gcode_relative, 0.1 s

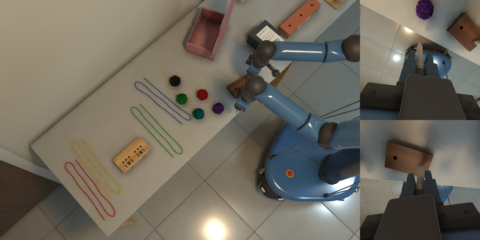R 550 1 918, 9 0 -100, 0 -100 0, 19. L 522 190 984, 9 0 -100, 0 -100 0, 19. Base. Camera 492 750 2366, 15 -26 -95, -87 -49 0

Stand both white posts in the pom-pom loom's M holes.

T1 G91 G1 X-0.8 Y-5.0 Z12.3 A0.0 B0.0 C0.0 S0.1
T2 G91 G1 X0.0 Y0.0 Z0.0 A0.0 B0.0 C0.0 S0.0
